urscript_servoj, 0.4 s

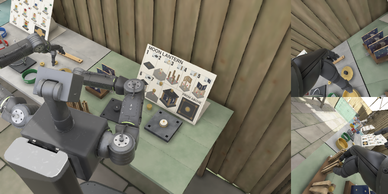R joints 85 -8 -93 87 70 -53 25, 387 254 916, 0 0 -100, 26 97 0, 7, tips 13 26 104, 13 54 105, 5 37 60, -8 34 54, -18 33 49. L joints 130 79 -120 113 79 -65 37, 503 362 1036, 0 0 -100, -100 0 0, 81, tips 13 10 103, 18 -89 104, 3 -90 105, -11 -90 102, -24 -88 86. Torso joints 675. Base. Camera -366 -459 2020, 61 22 -76, 35 -94 1
servoj([1.4818, -0.1418, -1.6161, 1.5130, 1.2240, -0.9297, 0.4362]) # right
rq_move(234) # right
set_thumb([0.013, 0.026, 0.104]) # right
set_index([0.013, 0.054, 0.105]) # right
set_middle([0.005, 0.037, 0.060]) # right
set_ring([-0.008, 0.034, 0.054]) # right
set_little([-0.018, 0.033, 0.049]) # right
servoj([2.2727, 1.3739, -2.0965, 1.9779, 1.3775, -1.1319, 0.6432]) # left
rq_move(0) # left
set_thumb([0.013, 0.010, 0.103]) # left
set_index([0.018, -0.089, 0.104]) # left
set_middle([0.003, -0.090, 0.105]) # left
set_ring([-0.011, -0.090, 0.102]) # left
set_little([-0.024, -0.088, 0.086]) # left
set_torso([0.675])
set_base([0.000, 0.000, 0.0000])

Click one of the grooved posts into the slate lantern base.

servoj([1.5030, -0.1347, -1.5930, 1.5214, 1.2484, -0.9497, 0.4282]) # right
rq_move(255) # right
set_thumb([0.014, 0.035, 0.102]) # right
set_index([0.014, 0.046, 0.103]) # right
set_middle([0.005, 0.037, 0.056]) # right
set_ring([-0.008, 0.034, 0.051]) # right
set_little([-0.018, 0.033, 0.046]) # right
set_base([0.000, 0.000, -0.0003])
